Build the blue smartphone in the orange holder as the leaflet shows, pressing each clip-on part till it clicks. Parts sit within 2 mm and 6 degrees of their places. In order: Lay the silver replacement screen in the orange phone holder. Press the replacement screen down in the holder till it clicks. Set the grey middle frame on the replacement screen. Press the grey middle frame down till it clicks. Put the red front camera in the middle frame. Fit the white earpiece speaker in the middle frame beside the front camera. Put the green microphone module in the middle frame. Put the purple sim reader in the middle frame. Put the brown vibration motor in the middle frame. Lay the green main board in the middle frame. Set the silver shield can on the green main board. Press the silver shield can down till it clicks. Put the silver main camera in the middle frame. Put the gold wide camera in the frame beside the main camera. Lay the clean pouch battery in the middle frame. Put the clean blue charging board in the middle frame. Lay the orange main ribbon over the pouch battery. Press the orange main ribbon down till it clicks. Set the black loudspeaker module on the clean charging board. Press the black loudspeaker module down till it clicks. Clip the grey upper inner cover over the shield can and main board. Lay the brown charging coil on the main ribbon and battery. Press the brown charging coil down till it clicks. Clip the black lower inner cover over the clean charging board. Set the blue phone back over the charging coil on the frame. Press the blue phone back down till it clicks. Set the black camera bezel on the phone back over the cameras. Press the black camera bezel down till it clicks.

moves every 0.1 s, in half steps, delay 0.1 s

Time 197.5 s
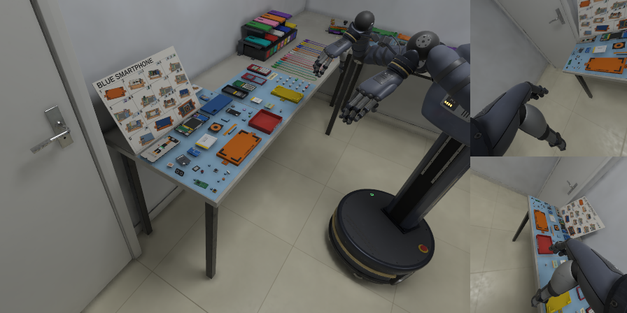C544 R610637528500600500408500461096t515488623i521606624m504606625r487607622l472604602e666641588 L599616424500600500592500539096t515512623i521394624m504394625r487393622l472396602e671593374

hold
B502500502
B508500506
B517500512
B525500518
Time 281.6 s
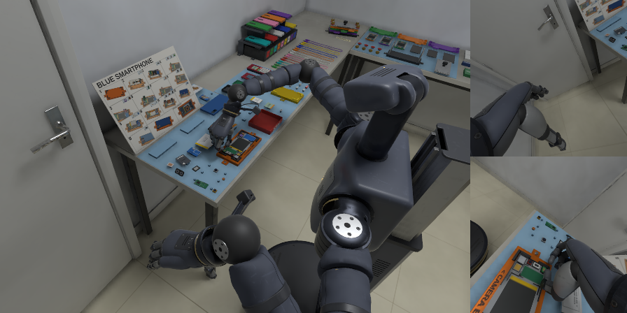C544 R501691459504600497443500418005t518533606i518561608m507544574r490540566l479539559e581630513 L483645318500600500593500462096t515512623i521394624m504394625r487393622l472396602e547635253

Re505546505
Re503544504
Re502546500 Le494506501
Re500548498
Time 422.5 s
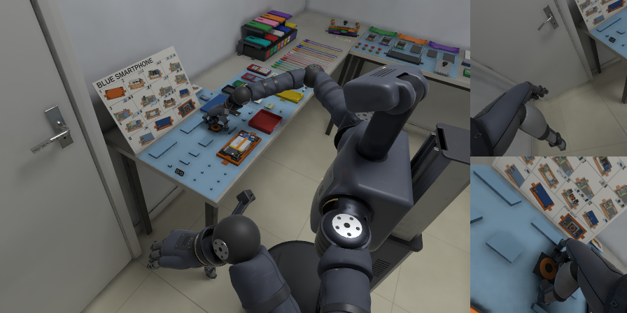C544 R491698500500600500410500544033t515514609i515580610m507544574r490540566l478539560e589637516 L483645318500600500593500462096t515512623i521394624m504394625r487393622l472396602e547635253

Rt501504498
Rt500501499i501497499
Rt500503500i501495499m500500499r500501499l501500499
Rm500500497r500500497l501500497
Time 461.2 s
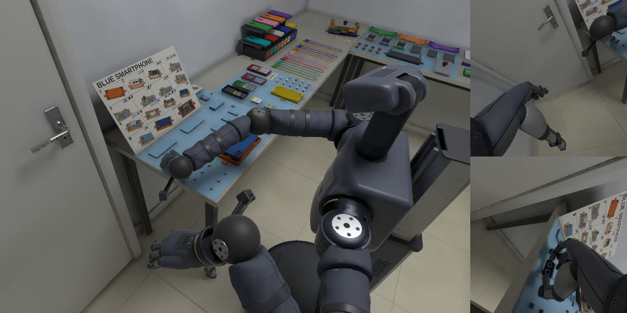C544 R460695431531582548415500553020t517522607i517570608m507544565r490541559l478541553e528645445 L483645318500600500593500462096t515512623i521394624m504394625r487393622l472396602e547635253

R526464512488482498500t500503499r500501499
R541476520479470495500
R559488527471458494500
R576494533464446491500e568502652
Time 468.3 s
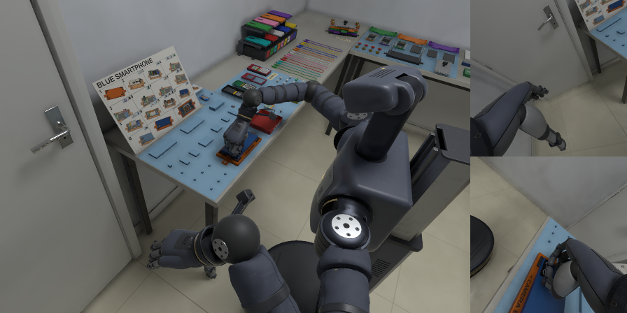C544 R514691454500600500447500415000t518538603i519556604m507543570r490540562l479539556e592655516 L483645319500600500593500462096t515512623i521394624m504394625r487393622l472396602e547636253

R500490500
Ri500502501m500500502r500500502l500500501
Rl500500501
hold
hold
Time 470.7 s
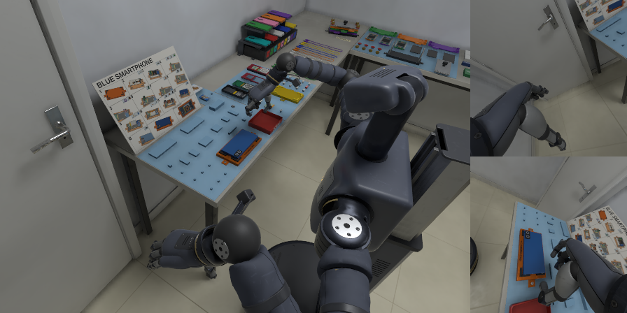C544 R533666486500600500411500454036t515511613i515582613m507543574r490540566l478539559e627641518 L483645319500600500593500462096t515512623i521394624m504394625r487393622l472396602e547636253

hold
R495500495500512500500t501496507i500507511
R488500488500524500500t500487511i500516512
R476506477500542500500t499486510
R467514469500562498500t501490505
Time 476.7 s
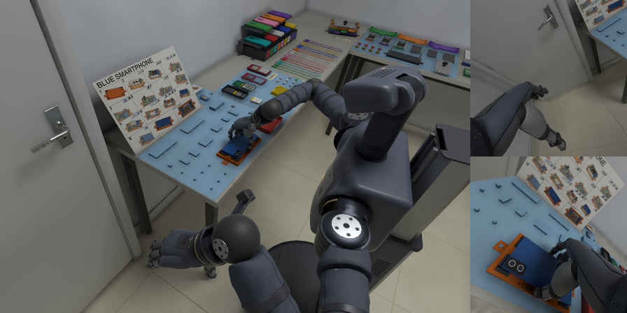C544 R517691471500600500416500554052t515501625i515590625m507545563r490543556l478542551e593653516 L483645319500600500593500462096t515512623i521394624m504394625r487393622l472396602e547636253

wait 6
Rt500505501i500494501
R502500500t501500500i501500500
Rt500499500i500501500
Rt500497500i500503500
Rt500496500i500503500
R500496502t500496500i500506500m500499503r500499502l500499501
R500492502t500498500i500504500m500499507r500497503l501497503
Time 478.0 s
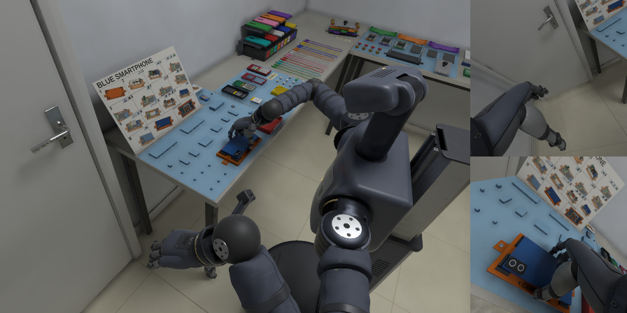C544 R517691470500600500416500554057t515498625i515594625m507545563r490543556l478542551e593653516 L483645319500600500593500462096t515512623i521394624m504394625r487393622l472396602e547636253

R500486500m500498507r500498506l501498505
R500476500m500500506r500499504
R502466502m500500505l500500502
R507464507500496500500r500500502l500501503e509476503
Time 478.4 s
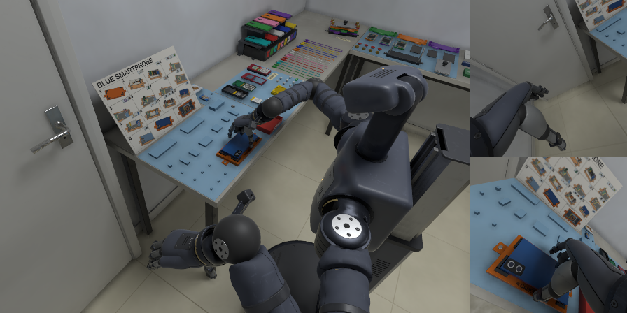C544 R517688471500600500416500554060t515496625i515598625m507543571r490541561l479539555e593651517 L483645319500600500593500462096t515512623i521394624m504394625r487393622l472396602e547636253

R512462514500492500500
R525456531500488500500r500500502
R537450545500482500500r500500502l500500501
R547448556500476500500r500500502
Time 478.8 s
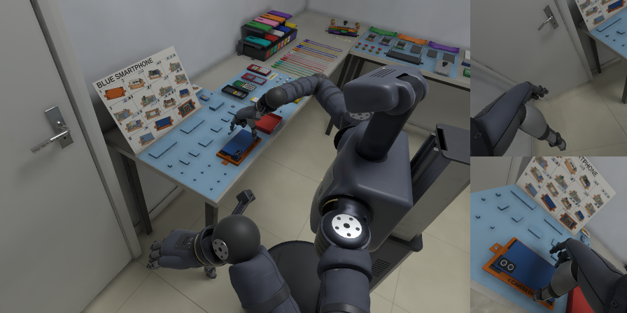C544 R520679474500600500413500549061t515495625i515598625m507544574r490541563l478540558e599646518 L483645318500600500593500462096t515512623i521394624m504394625r487393622l472396602e547635253

R552448563500472500500r500500502
R555450568500472500500l501499501
R555458566498472500500
R548470559500474500500
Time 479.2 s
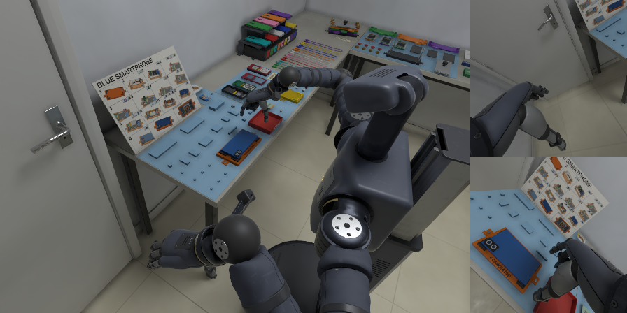C544 R531668488500600501405500531061t515495625i515598625m507544574r490540565l478540559e623641518 L483645319500600500593500462096t515512623i521394624m504394625r487393622l472396602e547636253

R540482551500478500500
R527498534500486500500
R517508522500492500500
hold
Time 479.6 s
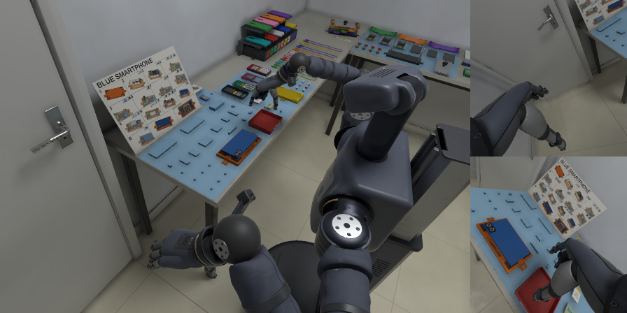C544 R540664499500600500401500516061t515495625i515598625m507544574r490540566l479539559e639638514 L483645319500600500593500462096t515512623i521394624m504394625r487393622l472396602e547636253

R503502504500498498500
R500502500
hold
hold
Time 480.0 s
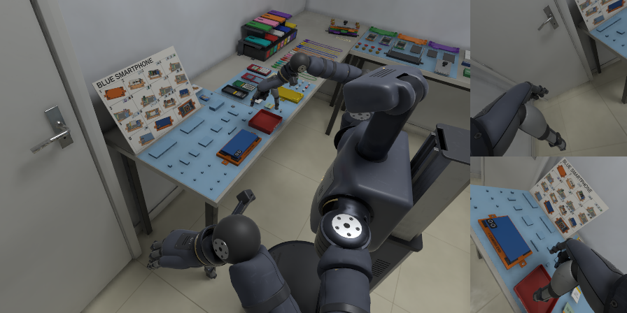C544 R541665500500600500401500513061t515495625i515598625m507544574r490540566l479539559e640638514 L483645319500600500593500462096t515512623i521394624m504394625r487393622l472396602e547636253

hold
hold
hold
hold
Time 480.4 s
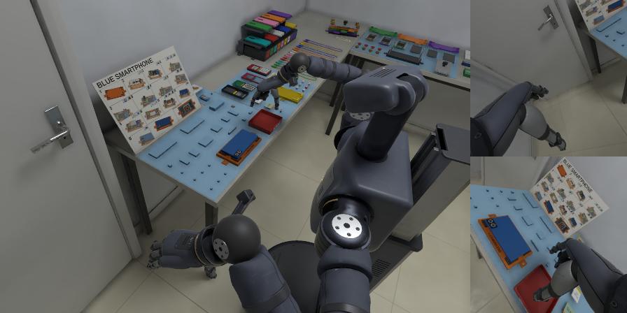C544 R541665500500600500401500513061t515495625i515598625m507544574r490540566l479539559e640638514 L483645319500600500593500462096t515512623i521394624m504394625r487393622l472396602e547636253

hold
hold
hold
hold
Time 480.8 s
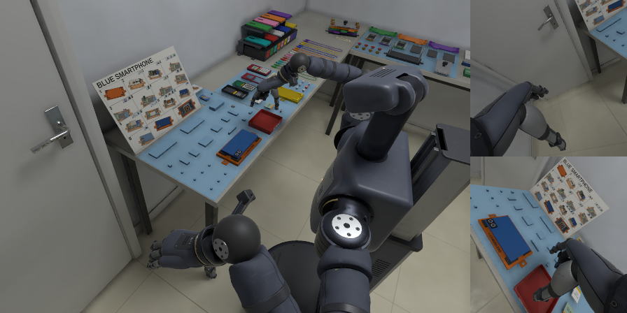C544 R541665500500600500401500513061t515495625i515598625m507544574r490540566l479539559e640638514 L483645319500600500593500462096t515512623i521394624m504394625r487393622l472396602e547636253

done
